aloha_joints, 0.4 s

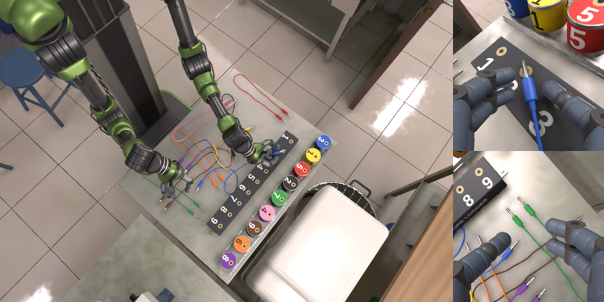R joints 11 5 124 31 -89 116, 560 -273 184, 38 -18 -91, -56 -82 -7, 35, tips 0 -27 146, 12 26 146, -12 26 146. L joints -22 25 67 -29 -51 138, 723 124 69, 43 70 -57, 66 -68 -33, 27, tips 0 23 146, 12 -22 147, -12 -21 147. Torso joints 623. Base. Camera 855 -362 1369, -21 26 -94, 76 65 1
[-0.389, 0.443, 1.176, -0.507, -0.895, 2.411, 0.22, 0.000, 0.023, 0.146, 0.012, -0.022, 0.147, -0.012, -0.021, 0.147, 0.198, 0.090, 2.169, 0.542, -1.548, 2.020, 0.28, 0.000, -0.027, 0.146, 0.012, 0.026, 0.146, -0.012, 0.026, 0.146, 0.623, 0.000, 0.000, 0.000]

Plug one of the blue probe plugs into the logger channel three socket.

[-0.390, 0.452, 1.124, -0.531, -0.862, 2.449, 0.09, 0.000, 0.015, 0.145, 0.012, -0.012, 0.146, -0.012, -0.012, 0.146, 0.197, 0.093, 2.167, 0.542, -1.549, 2.020, 0.28, 0.000, -0.027, 0.146, 0.012, 0.026, 0.146, -0.012, 0.025, 0.146, 0.623, 0.000, 0.000, 0.000]
